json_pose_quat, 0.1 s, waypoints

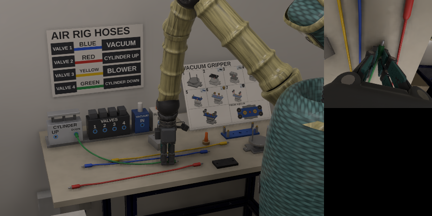R 542 -419 871, 0 0 -100, -29 96 0, 12. Camera 244 1122 1745, 19 -90 -39, -98 -21 0
{"arm": {"position": [0.542, -0.419, 0.871], "rotation": [0.002, 0.148, -0.989, -0.002], "gripper": 0.012}}

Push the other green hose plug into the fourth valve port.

{"arm": {"position": [0.558, -0.446, 0.921], "rotation": [0.001, 0.316, -0.949, -0.002], "gripper": 0.000}}
